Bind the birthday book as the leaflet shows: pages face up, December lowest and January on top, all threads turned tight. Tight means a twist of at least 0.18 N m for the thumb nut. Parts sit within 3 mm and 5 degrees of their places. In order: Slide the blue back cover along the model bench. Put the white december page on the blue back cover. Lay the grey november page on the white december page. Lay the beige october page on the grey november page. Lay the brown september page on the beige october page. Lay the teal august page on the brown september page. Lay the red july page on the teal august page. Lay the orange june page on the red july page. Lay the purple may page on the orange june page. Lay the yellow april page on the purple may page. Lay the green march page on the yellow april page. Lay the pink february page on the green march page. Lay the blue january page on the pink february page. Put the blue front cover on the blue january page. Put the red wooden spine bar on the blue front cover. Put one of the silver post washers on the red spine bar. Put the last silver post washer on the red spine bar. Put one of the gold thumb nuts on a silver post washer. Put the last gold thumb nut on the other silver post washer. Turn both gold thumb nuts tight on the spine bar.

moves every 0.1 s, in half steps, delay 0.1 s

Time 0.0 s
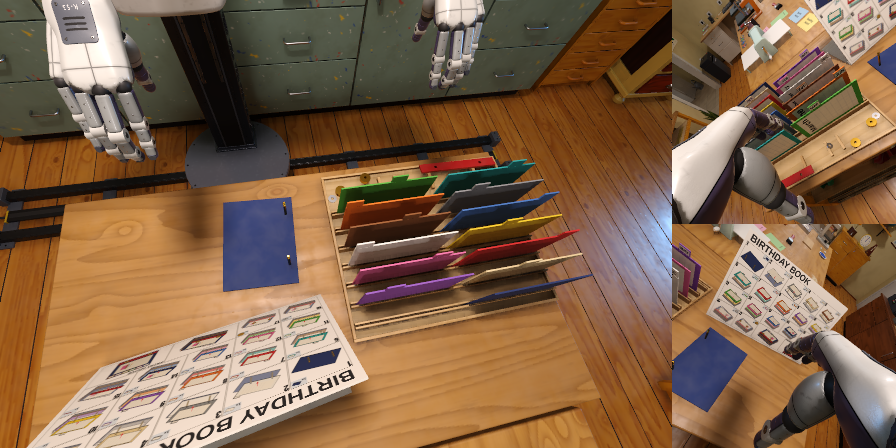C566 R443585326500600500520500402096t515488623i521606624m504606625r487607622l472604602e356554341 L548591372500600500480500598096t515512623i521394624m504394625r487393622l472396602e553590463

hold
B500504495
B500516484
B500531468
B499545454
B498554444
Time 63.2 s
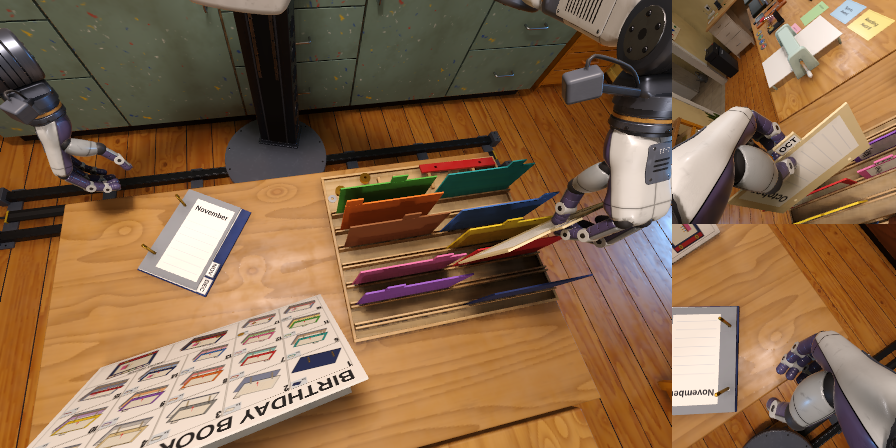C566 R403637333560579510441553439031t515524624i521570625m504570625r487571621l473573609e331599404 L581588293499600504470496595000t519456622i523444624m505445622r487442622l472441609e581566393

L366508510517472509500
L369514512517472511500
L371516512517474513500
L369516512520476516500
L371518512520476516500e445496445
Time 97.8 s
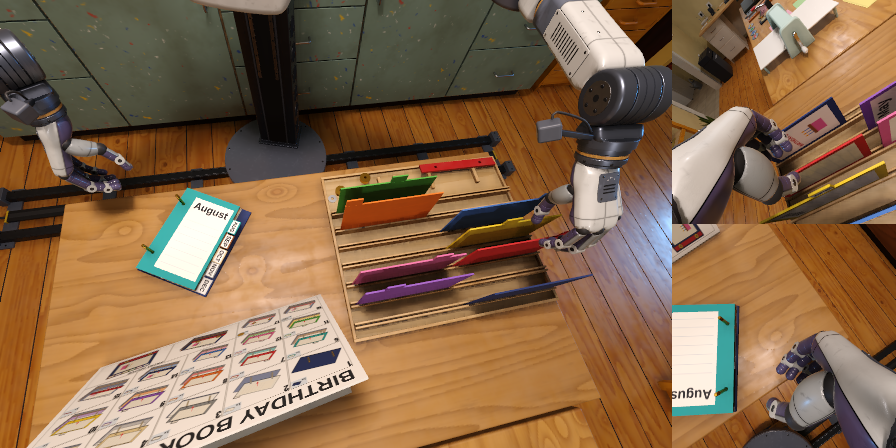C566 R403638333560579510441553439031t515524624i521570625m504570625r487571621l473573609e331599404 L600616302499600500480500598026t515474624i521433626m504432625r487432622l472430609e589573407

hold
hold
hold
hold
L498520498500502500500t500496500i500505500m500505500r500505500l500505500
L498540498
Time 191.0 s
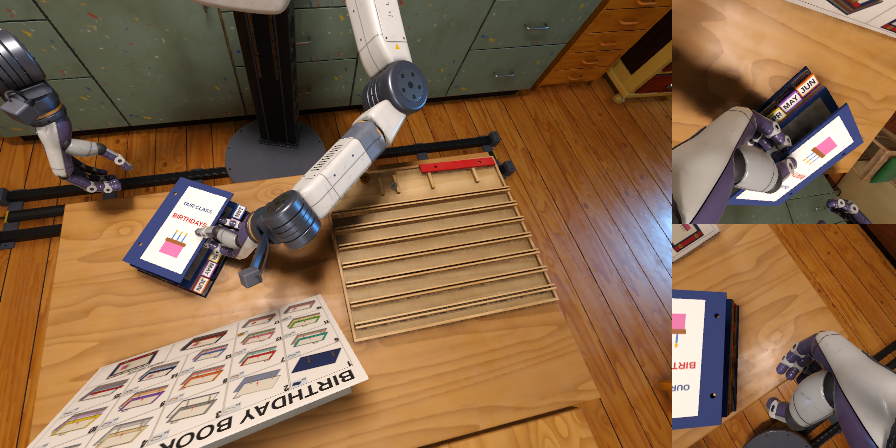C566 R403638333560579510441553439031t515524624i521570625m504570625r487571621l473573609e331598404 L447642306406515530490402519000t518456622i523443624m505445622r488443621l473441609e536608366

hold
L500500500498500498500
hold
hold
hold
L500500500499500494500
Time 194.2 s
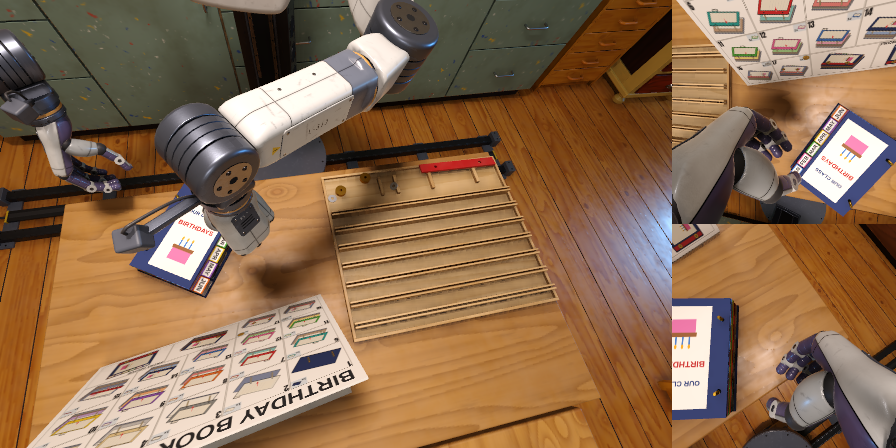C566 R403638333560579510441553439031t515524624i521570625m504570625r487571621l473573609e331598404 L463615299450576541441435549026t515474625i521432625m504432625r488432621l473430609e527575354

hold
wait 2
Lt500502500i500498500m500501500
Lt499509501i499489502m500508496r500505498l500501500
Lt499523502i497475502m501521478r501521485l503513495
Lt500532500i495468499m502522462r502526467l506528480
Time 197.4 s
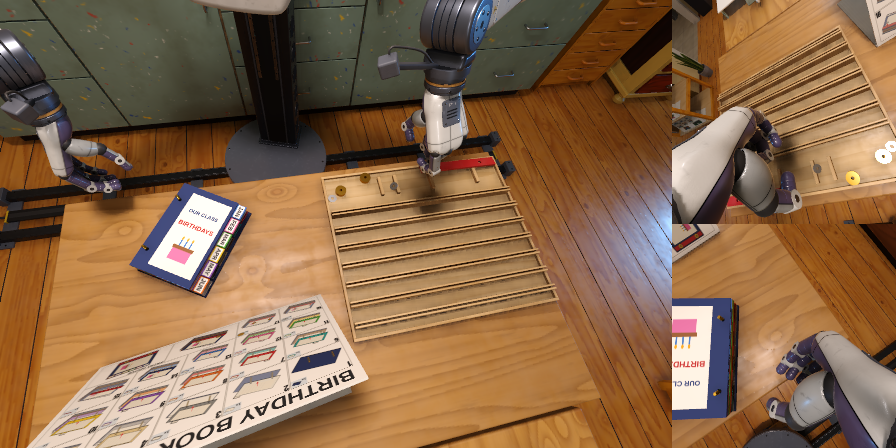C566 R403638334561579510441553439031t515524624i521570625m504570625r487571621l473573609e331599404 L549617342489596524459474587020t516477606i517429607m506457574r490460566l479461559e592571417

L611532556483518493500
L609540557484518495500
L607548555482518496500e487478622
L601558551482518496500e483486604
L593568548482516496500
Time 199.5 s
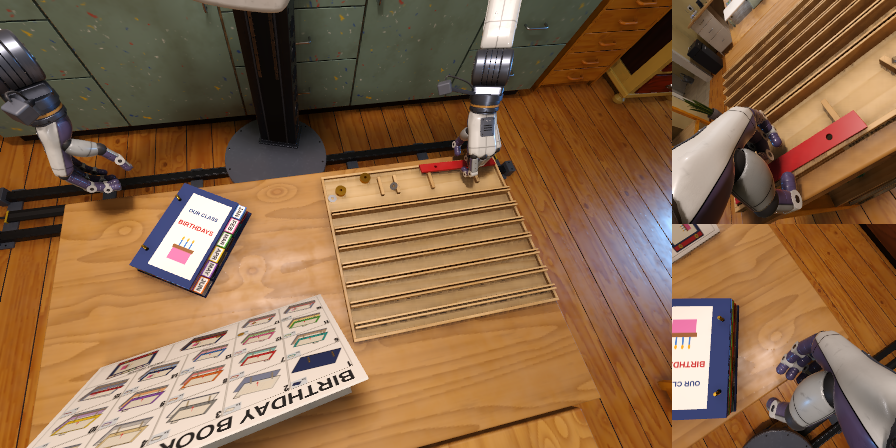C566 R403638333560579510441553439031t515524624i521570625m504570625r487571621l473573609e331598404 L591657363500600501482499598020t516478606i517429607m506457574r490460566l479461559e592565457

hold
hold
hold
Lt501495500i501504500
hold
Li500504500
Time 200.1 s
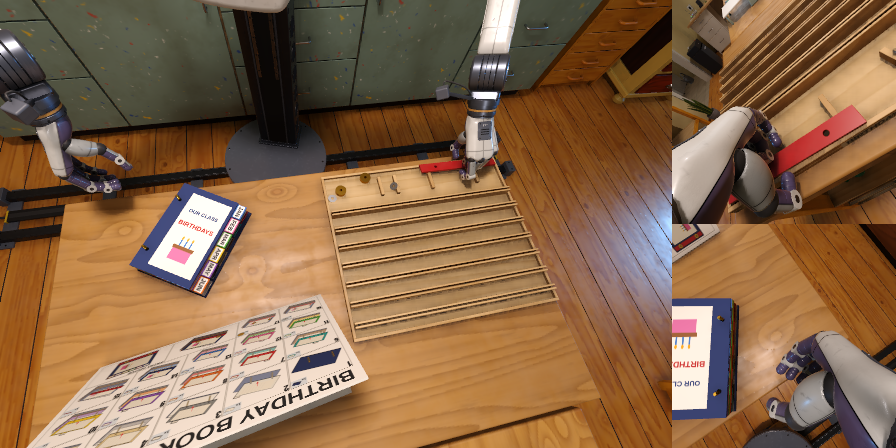C566 R403638333561579510441553439031t515524624i521570625m504570625r487571621l473573609e331598404 L591660363500600500482500598019t517477606i517429607m506457574r490460566l479461559e592565456

Li500504501
Lt500499500i500504501
Lt500498500i500505500
Lt500497500i501505500
Lt500500499i500501500
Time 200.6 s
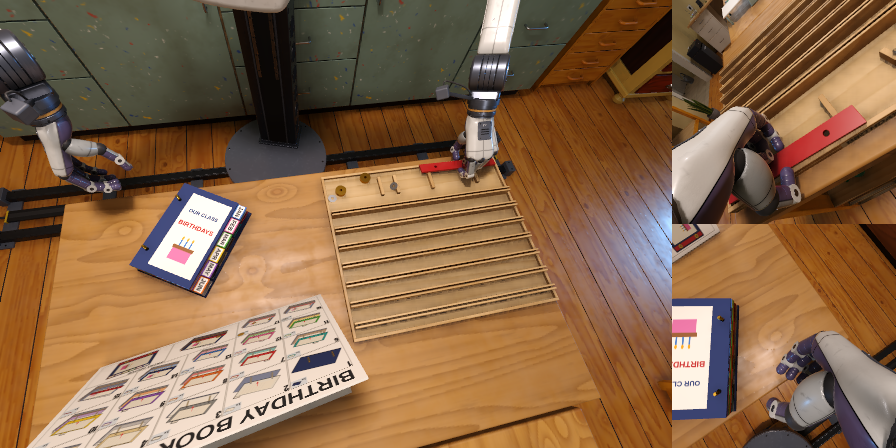C566 R403638333560579510441553439031t515524624i521570625m504570625r487571621l473573609e331598404 L591659363500600500482500598011t517472606i518436608m506457574r490460566l479461559e592565456

Lt500498499i500503499m500500499r500500499
Lt500496498i501505497m500500497r500500497l500500498
Lt500494498i501507496l501500497
Lm500500497r500500497
Lt500493497i501507498m500500497r500500497l501499497
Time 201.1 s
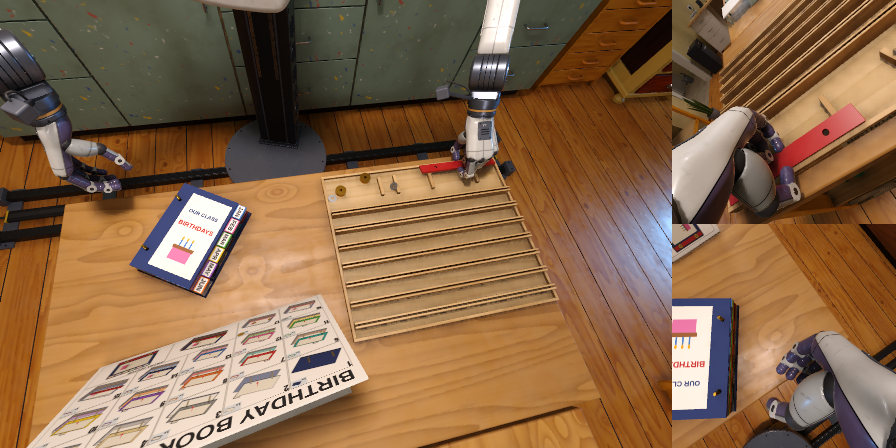C566 R403638333560579510441553439031t515524624i521570625m504570625r487571621l473573609e331598404 L591659363500600500482499598009t518471607i518438607m506457572r490460564l479461558e592565456

Lm500500497
Lm500500497r500500497l500500498
Lm500500497r500499497l500500498
L500498500
L500490500t500493496m500500497r500499497l500499498
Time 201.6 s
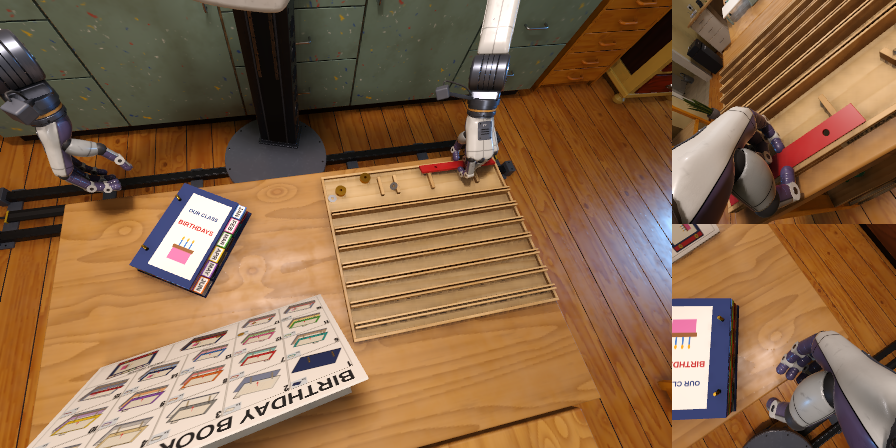C566 R403638333560579510441553439031t515524624i521570625m504570625r487571621l473573609e331598404 L591659363500600500482500598009t518471607i518438607m506456567r490460559l479460554e592565456

L498476500500502498500
L492450499500508498500e494486523
L484430495500514500500m500499498r500499499l500499499
L455422486500524500500
L422428477500532500500
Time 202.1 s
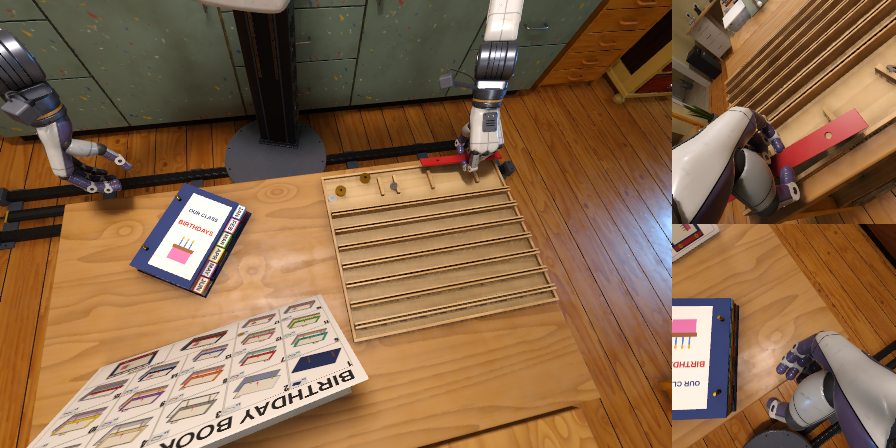C566 R403638333560579510441553439031t515524624i521570625m504570625r487571621l473573609e331598404 L589650363500600500487500599008t517471607i518438607m506456564r490459557l478459552e591563459

L397446469500538500500r499498499
L385464466500542502500
L380478464500542502500
L378484465500542502500e512524437
L378488465500544500500
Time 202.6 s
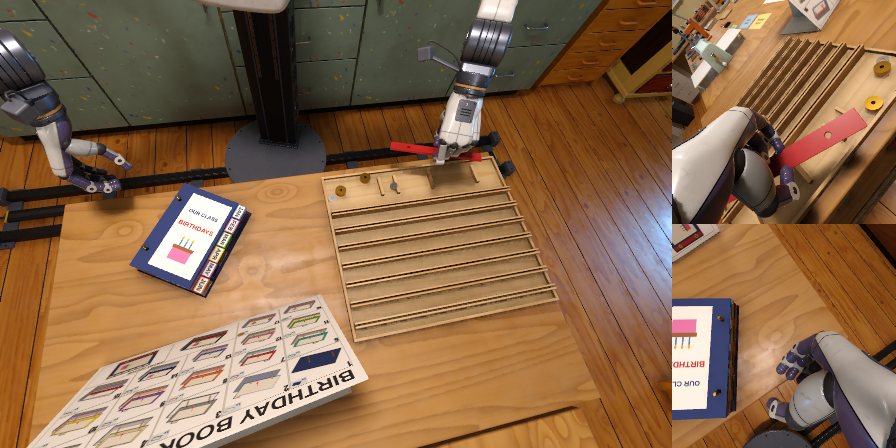C566 R403638333560579510441553439031t515524624i521570625m504570625r487571621l473573609e331598404 L564638355500600500520500598009t517470607i518438607m506455563r490457556l478458551e593561453

L378490465500544500500
L376494465500542500500
L378496463500542502500t501493495i501506498
L378496463500542502500
L378496465500542502500
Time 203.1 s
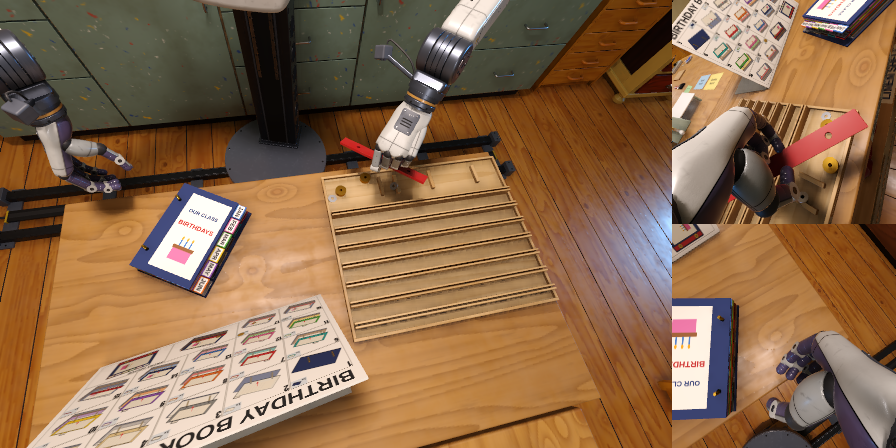C566 R403638333560579510441553439031t515524624i521570625m504570625r487571621l473573609e331598404 L533635346501600500555500583009t517470607i518438607m506455563r490457556l478458551e594568430

L378498465500542500500
L376500465500544500500e457524377
L378500465500542500500
L378500465498542500500
L378502465500542502500
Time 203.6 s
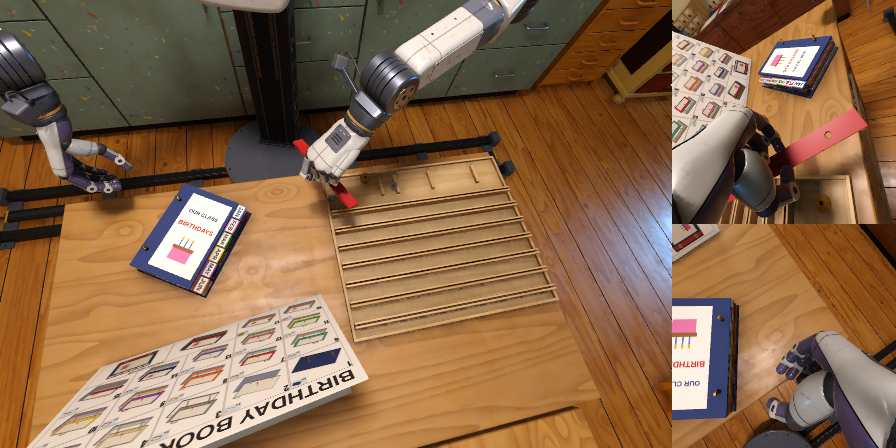C566 R403638333560579510441553439031t515524624i521570625m504570625r487571621l473573609e331598404 L502635336501600500582499557009t517470607i518438608m506455563r490457556l478458551e585575400

L376502465500544502500
L378502465500542500500
L378502465498542500500e400516409
L376504465498542500500e390512415
L378506465500542500500e383514426
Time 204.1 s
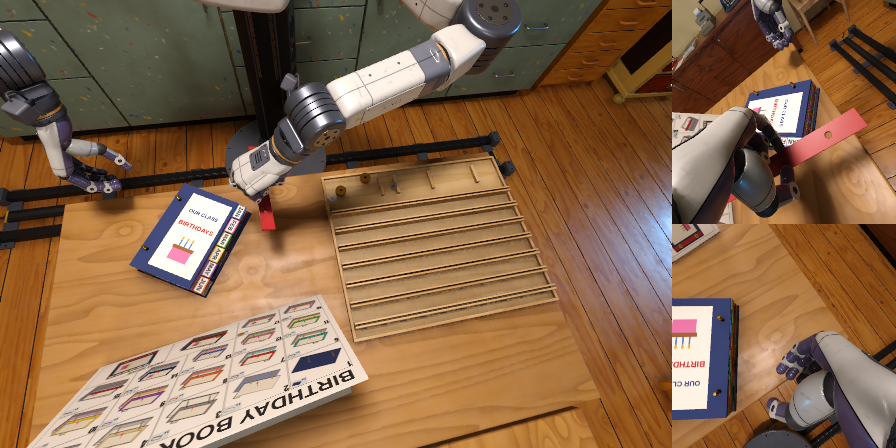C566 R403638333560579510441553439031t515524624i521570625m504570625r487571621l473573609e331598404 L470636327500600500598499522009t517470607i518438608m506455563r490457556l478458551e563581373

L379508467500542500500e372520435
L380508464500542502500e365518446
L381510466498540502500
L385516466498538500500
L399526473498532500500
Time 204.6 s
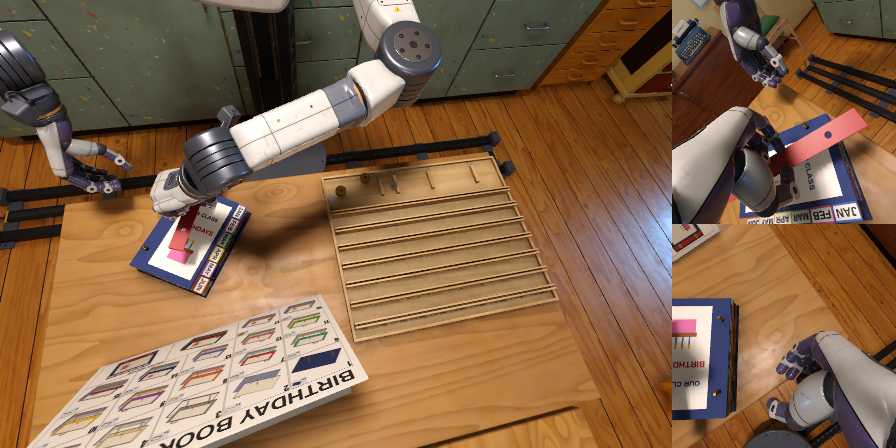C566 R403638333560579510441553439031t515524624i521570625m504570625r487571621l473573609e331598404 L439638318500600501599500484009t517470607i518438608m506455563r490457556l478458551e530585356

L422532477498524500500
L459532486498514500500
L485526493
L500518498500502500500t501492494i501506499
hold
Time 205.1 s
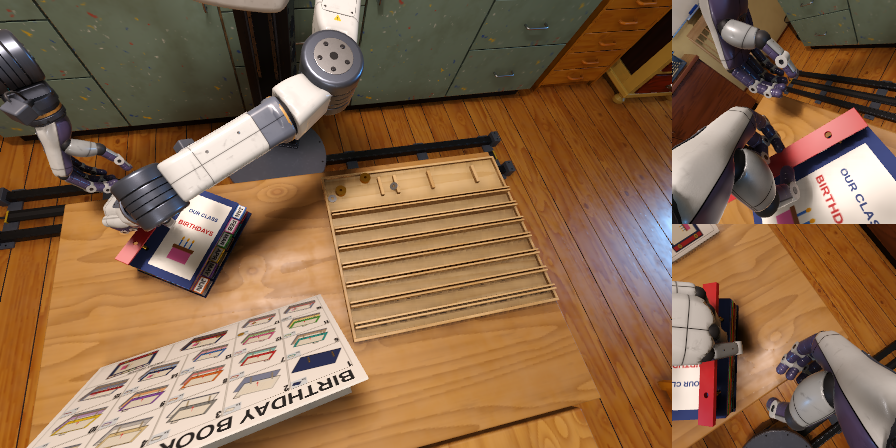C566 R403638333561579510441553439031t515524624i521570625m504570625r487571621l473573609e331598404 L423645313500600500594500466009t517470607i518438608m506455563r490457556l478458551e504589355

L500500500498500500500
hold
hold
hold
L500502500504500496500
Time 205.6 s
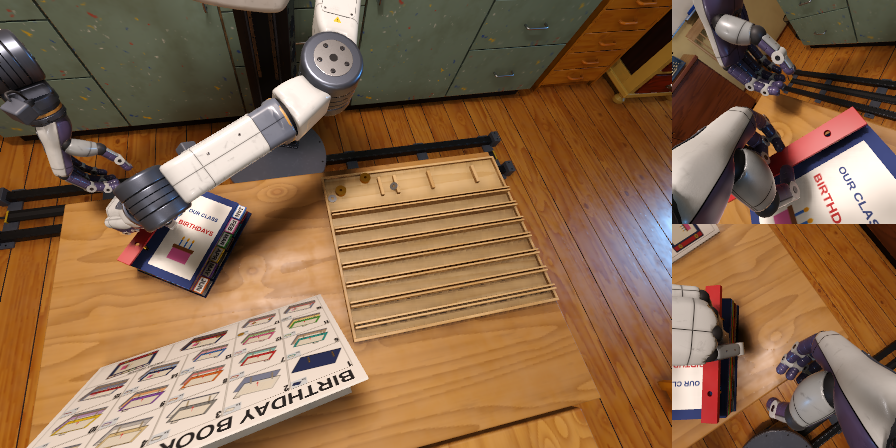C566 R403638333561579510441553439031t515524624i521570625m504570625r487571621l473573609e331598404 L423646313500600500594500466009t518470606i518436609m506455563r490457556l478458551e504590355

L498504502505498490500
L496506504507498487500
L498506504507500487500
L500506502
hold
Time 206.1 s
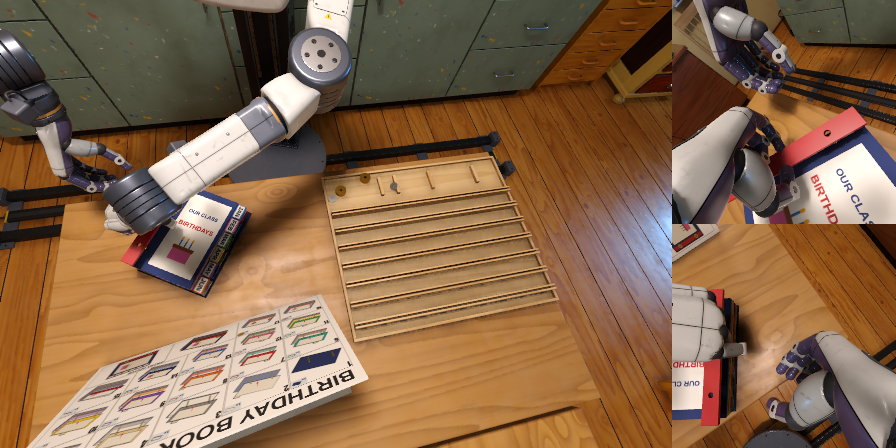C566 R403638333560579510441553439031t515524624i521570625m504570625r487571621l473573609e331598404 L423647314508600504594494466009t518470606i518436609m506455563r490457556l478458551e499589355

hold
Lt501494496i501508496
hold
L500502500
L500506502
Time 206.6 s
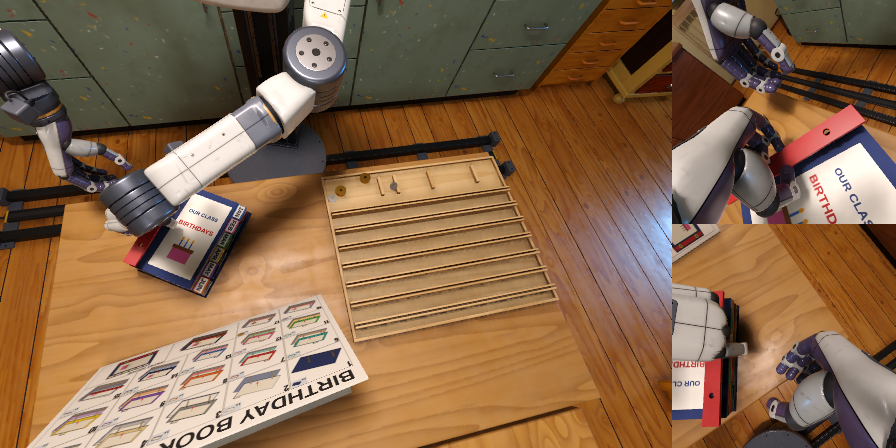C566 R403638333560579510441553439031t515524624i521570625m504570625r487571621l473573609e331598404 L423647314509599505594493466009t518470606i518436609m506455563r490457556l478458551e498588355

L500508502
L500510500
L500512500
L500514500
L500500500
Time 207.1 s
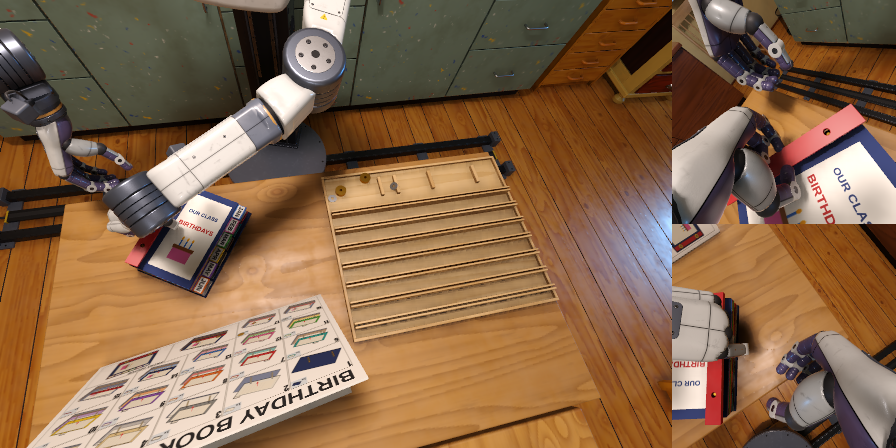C566 R403637334560579510441553439031t515524624i521570625m504570625r487571621l473573609e331598404 L423649314509600505594493466009t518470606i518437607m506455563r490457556l478458551e498589356

hold
hold
hold
hold
hold
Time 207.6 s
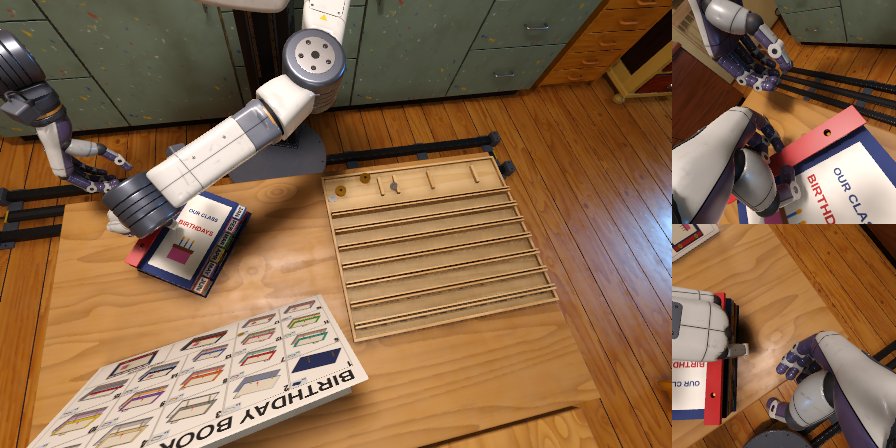C566 R403638333561579510441553439031t515524624i521570625m504570625r487571621l473573609e331598404 L423649314509599505594493466009t518470607i518437608m506455563r490457556l478458551e498589356

L500494500
L500490500
L500488500
L500490500
hold
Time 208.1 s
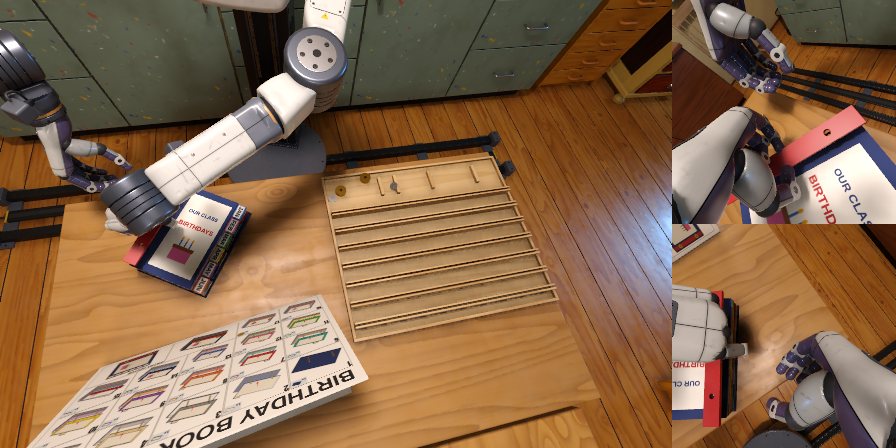C566 R403638333560579510441553439031t515524624i521570625m504570625r487571621l473573609e331598404 L423647314509599505594493466009t518470607i518437608m506455563r490457556l478458551e498589355

L500498500
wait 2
L500502500
L500504500498502500500
L498504500
L500502500500502500500
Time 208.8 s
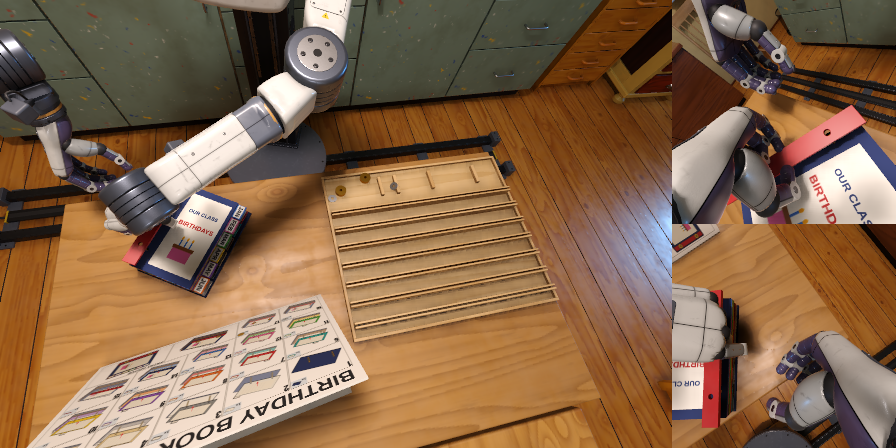C566 R403638333560579510441553439031t515524624i521570625m504570625r487571621l473573609e331598404 L423647314509600504594493466009t518470607i518437608m506455563r490457556l478458551e498589355

Lt499493496i501507498
L500500500
hold
L500502500
L500506498
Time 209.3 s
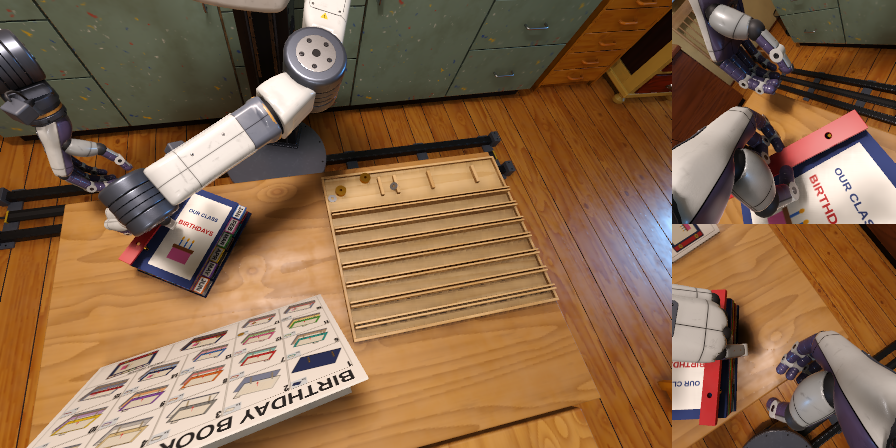C566 R403638333560579510441553439031t515524624i521570625m504570625r487571621l473573609e331598404 L423647314509600504593493465009t517470607i518437608m506455563r490457556l478458551e498589355

L500508498
L498510500
L500512500
L500512500
L500500500
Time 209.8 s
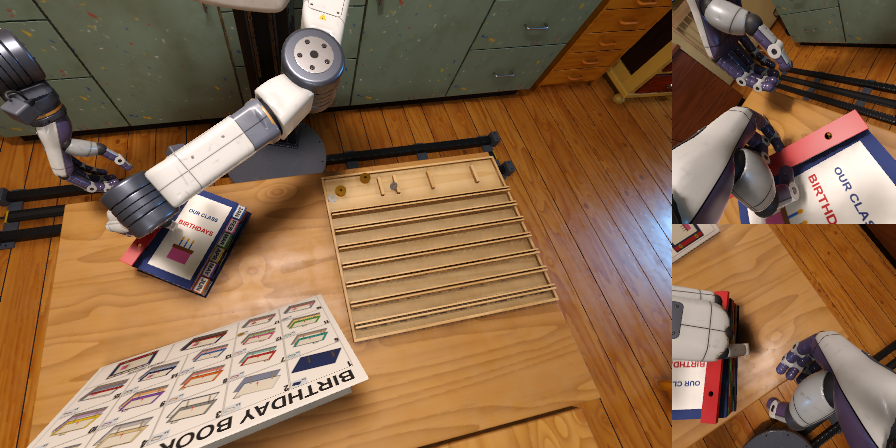C566 R403637334560579510441553439031t515524624i521570625m504570625r487571621l473573609e331598404 L423649314509600504593493465009t517470606i518437608m506455563r490457556l478458551e497590356

L500498500
hold
hold
hold
hold
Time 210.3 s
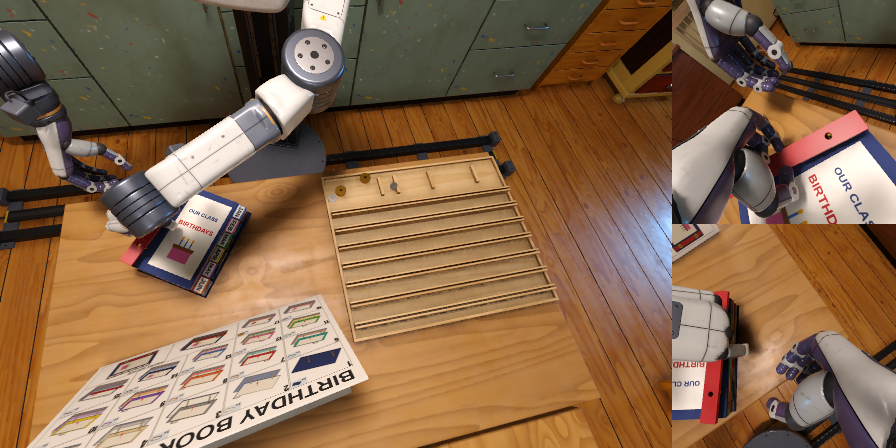C566 R403638333561579510441553439031t515524624i521570625m504570625r487571621l473573609e331598404 L423648314509600504593493465009t517470607i518437608m506455563r490457556l478458551e497590356

L500496500
L500492500
L500488500
L500488500
hold
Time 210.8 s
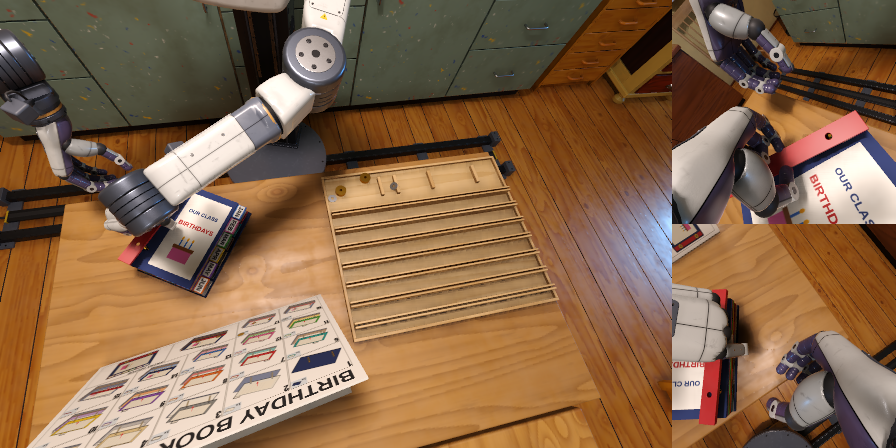C566 R403638333560579510441553439031t515524624i521570625m504570625r487571621l473573609e331598404 L423647314509600504593493465009t517470607i518437608m506455563r490457556l478458551e498589356

hold
hold
L500500500500500496500
L498502500499498492500
L498502502497494488500
L498504502497492484500
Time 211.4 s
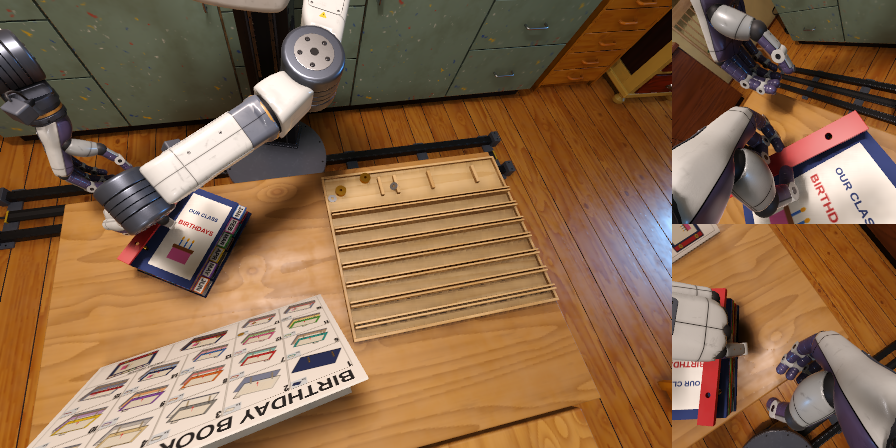C566 R403638333560579510441553439031t515524624i521570625m504570625r487571621l473573609e331598404 L423646314511599504593491465009t517470607i518437608m506455563r490457556l478458551e497588355

L500502500497494486500t502493496
L500502500499496490500
L500502500499498494500
hold
hold
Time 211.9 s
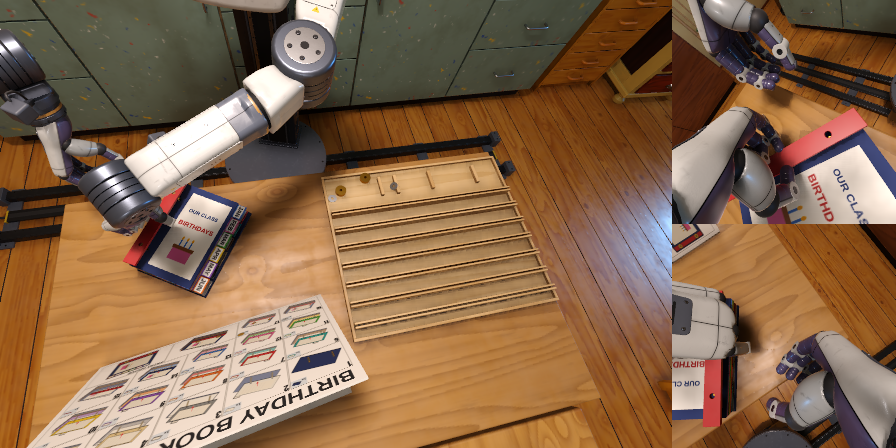C566 R403638333560579510441553439031t515524624i521570625m504570625r487571621l473573609e331598404 L423647314521598503593481470009t518470607i518437608m506455563r490457556l478458551e494586355

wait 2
L502500500500502500500
L502500500500504500500
L500500500500504500500
L500500500500504500500
hold
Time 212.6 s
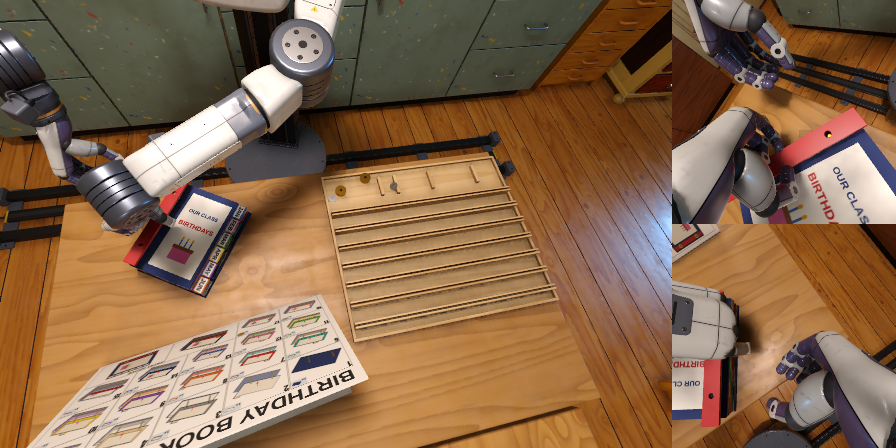C566 R403638333560579510441553439031t515524624i521570625m504570625r487571621l473573609e331598404 L423647314521598502593481468009t518470607i518437608m506455563r490457556l478458551e493586356

L500500500500502500500
hold
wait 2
L498502502
L498506502
L498508502
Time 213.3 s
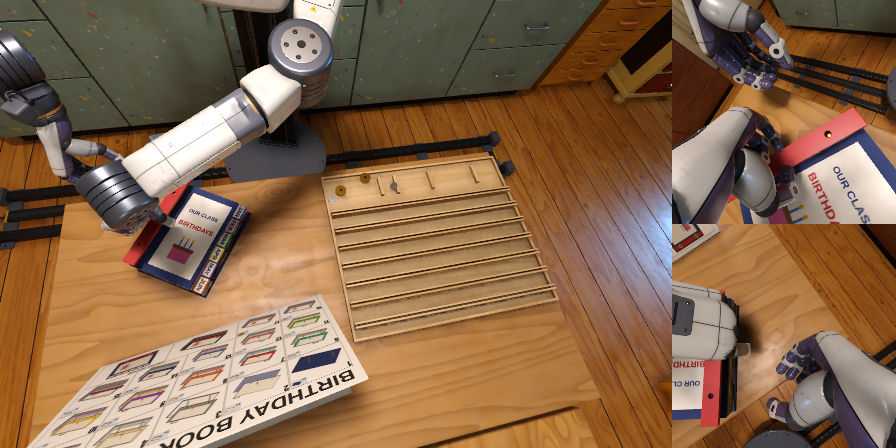C566 R403638333560579510441553439031t515524624i521570625m504570625r487571621l473573609e331598404 L423647314521598502592481467009t518470607i518437608m506455563r490457556l478458551e493586356

L500510500
L500512500
L500514500
L500512498
L500512498
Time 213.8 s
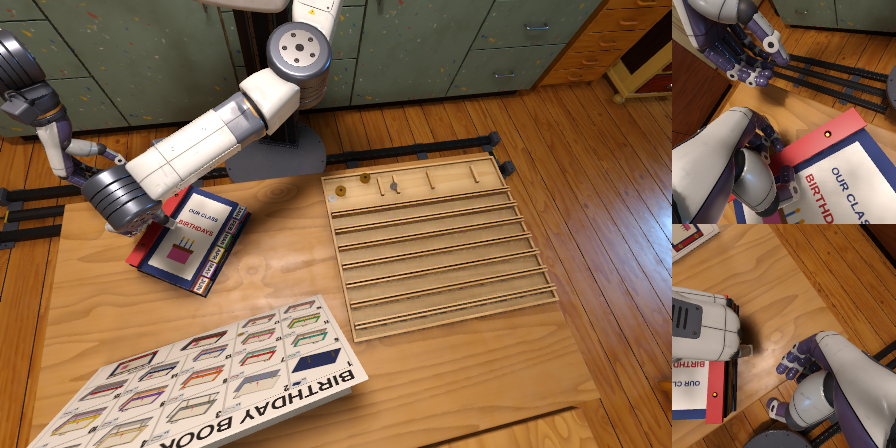C566 R403638333560579510441553439031t515524624i521570625m504570625r487571621l473573609e331598404 L423650314521598502592481467009t518470607i518437608m506455563r490457556l478458551e492588356

L500508500
hold
hold
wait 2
Lt500496498i500504499
Lt500500499i500501500
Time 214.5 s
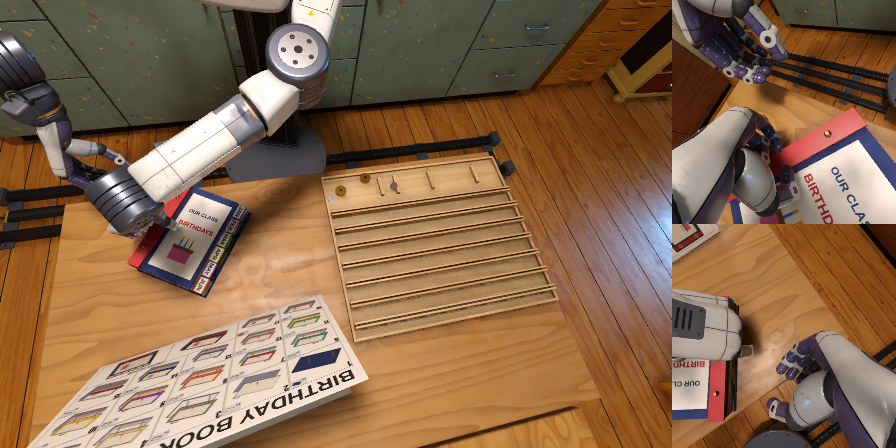C566 R403638333560579510441553439031t515524624i521570625m504570625r487571621l473573609e331598404 L423652314521598502592481467009t518470607i518437608m506455563r490457556l478458551e492589356

Lt500502500i500498500
Lt500504500i500496499
Lt499511500i499489499m500501503r500501502l500500502
Lt497516507i497480509m500501506r501504504l500501504
Lt498517514i498480517r500501505l500501503
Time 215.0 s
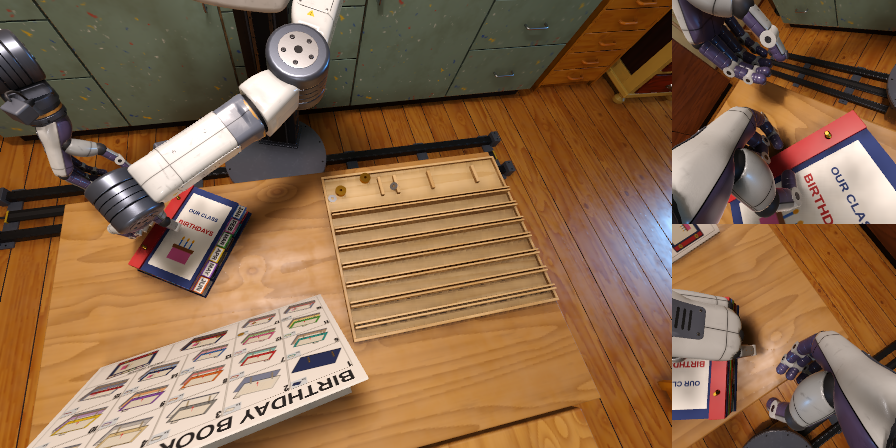C566 R403638333560579510441553439031t515524624i521570625m504570625r487571621l473573609e331598404 L423652314521598502592481467021t517478607i517429608m506456564r490457557l478459552e492589356

Lt499516516m500500506r500501503l501502505
Lt502510510m500500506r500499504l501500503
Lt499505504i500498502l500500502
Lt502502501r500500503l500500502
Lt501502500r500500502
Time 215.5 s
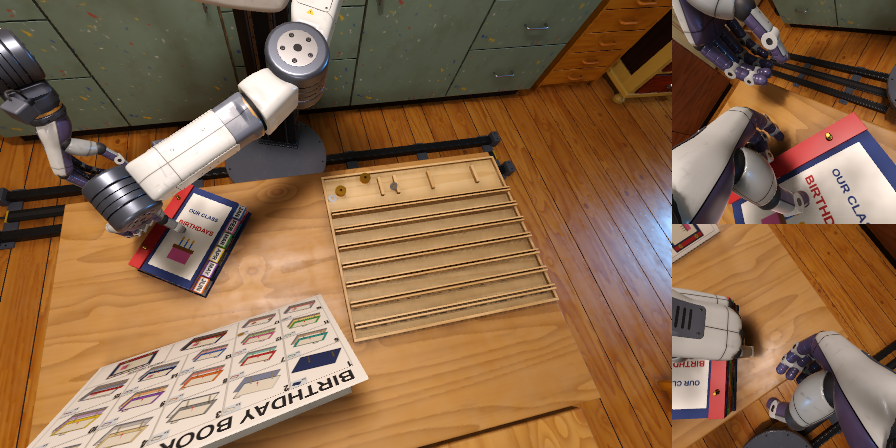C566 R403637334561579510441553439031t515524624i521570625m504570625r487571621l473573609e331598404 L422651314522598502592480467048t516496624i515410625m506457573r490459563l478460557e492588356

Lt501502500
Lr500501501
L502502500t499501500r500501501l501501501
L502500498
L502492498t498500500r500500501
L502482500
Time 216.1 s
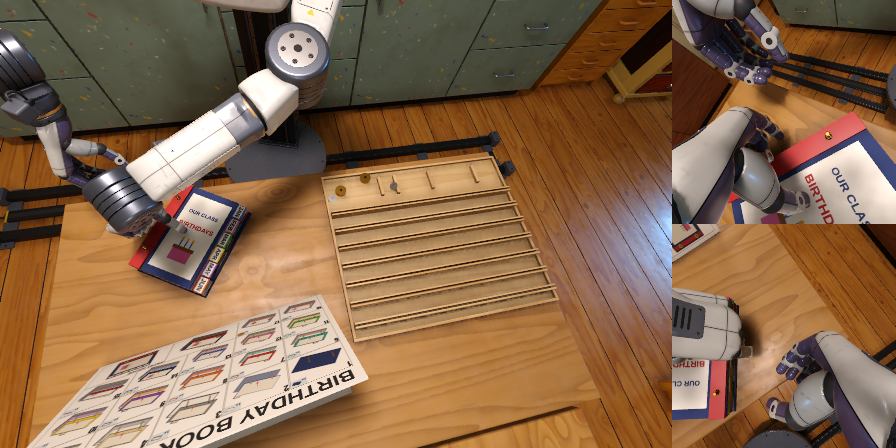C566 R403638333560579510441553439031t515524624i521570625m504570625r487571621l473573609e331598404 L423651314522598502592480467049t516497624i515409626m506457574r490460566l479461560e492588356

L500474500
L500472500
L508462503
L525446506500498500500e549470488
L553440511498494502500e587470482
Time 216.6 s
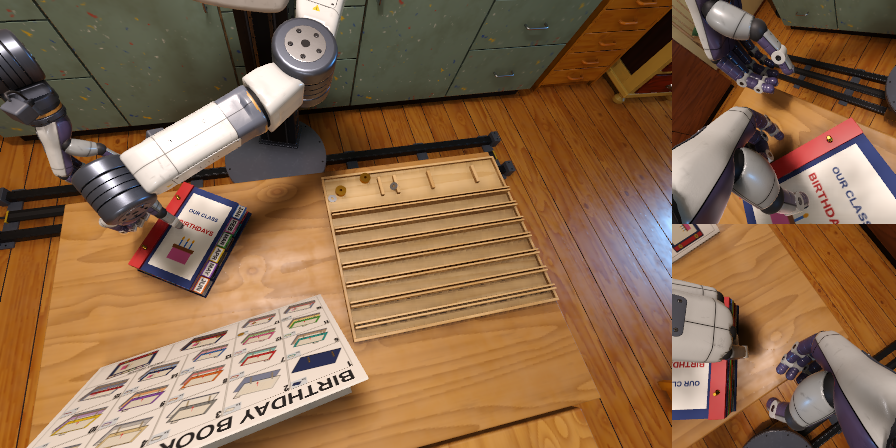C566 R403638333561579510441553439031t515524624i521570625m504570625r487571621l473573609e331598404 L424643314522598502592480467049t515497624i515409626m506457574r490460566l479461560e494586355

L586450520498492502500e624478489
L611468528500490502500e643490501
L623478529500488500500e644492513
L625488529500486500500e639494526
L625492531500486500500e632498536
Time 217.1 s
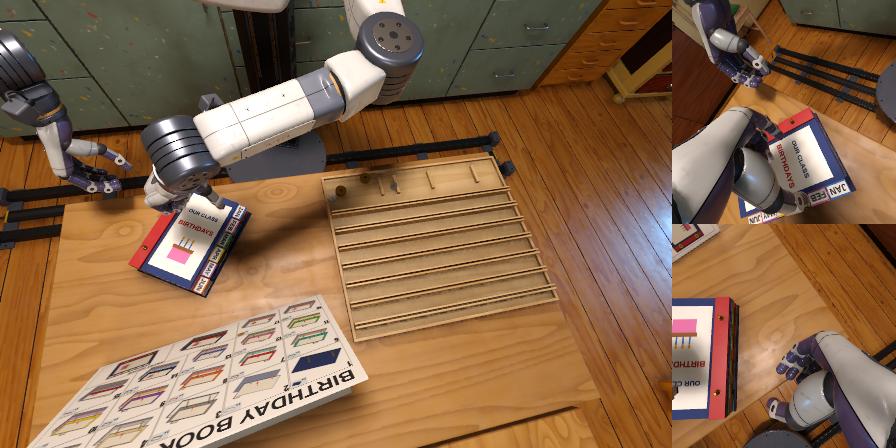C566 R403638333561579510441553439031t515524624i521570625m504570625r487571621l473573609e331598404 L448633320520598502595481475049t515497624i515409626m506457574r490460566l479461560e524580354

L625496531500486502500e627498547
L625498531500486502500e619496556
L623500529500486500500
L623502529498488500500
L623502529498488500500
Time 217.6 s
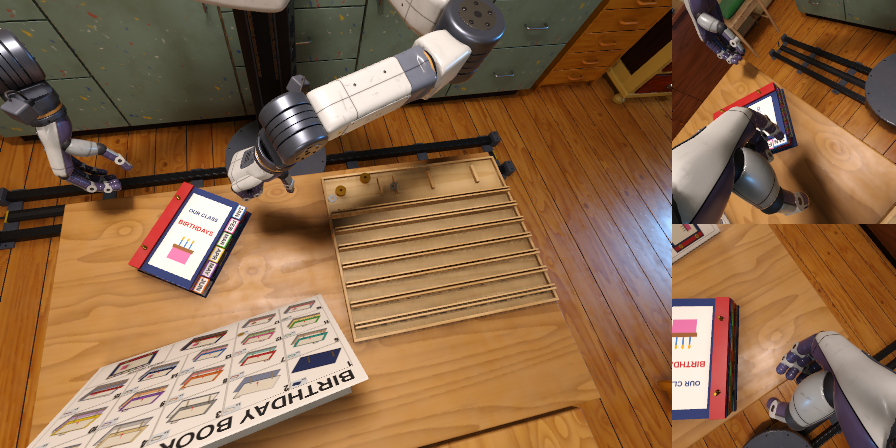C566 R403638333561579510441553439031t515524624i521570625m504570625r487571621l473573609e331598404 L480632329519598503598482487049t515497624i515409626m506457574r490460566l479461560e557579367

L623504531498486500500
L623504531500486500500
L623506529500488500500e572482588
L625508529498488500500
L623510529498486500500
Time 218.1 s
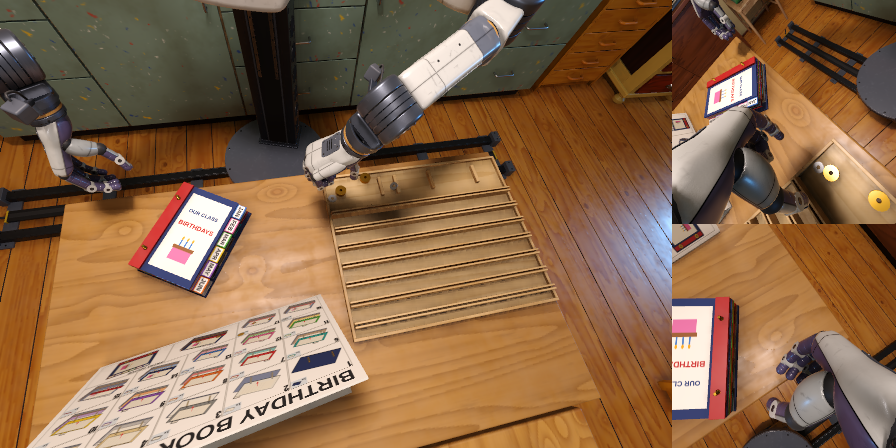C566 R403638333561579510441553439031t515524624i521570625m504570625r487571621l473573609e331598404 L512633337518598503598482499049t515497624i515409626m506457574r490460566l479461560e579577390

L623512531498486500500
L623516531498488500500
L623520529498488500500
L619526528498488500500
L605534525500488500500
